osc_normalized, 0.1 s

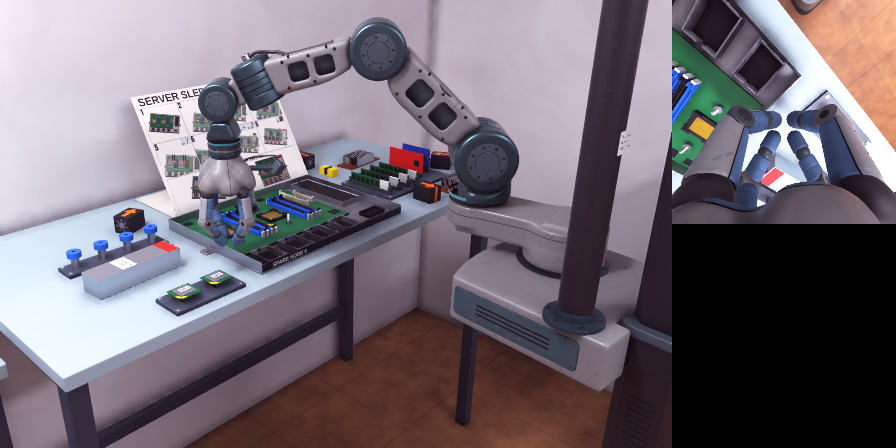R 538 382 75, 0 0 -100, -10 99 0, 18, tips 0 -17 158, 18 0 157, 0 19 157, -19 0 157. Base. Camera -467 972 584, 70 -60 -39, -65 -76 0

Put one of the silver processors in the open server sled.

[0.000, 0.000, 0.000, 0.000, 0.000, 0.000, 0.89, 0.000, 0.010, 0.000, -0.009, 0.000, 0.000, 0.000, -0.009, 0.000, 0.010, 0.000, 0.000, 0.000, 0.000, 0.000]
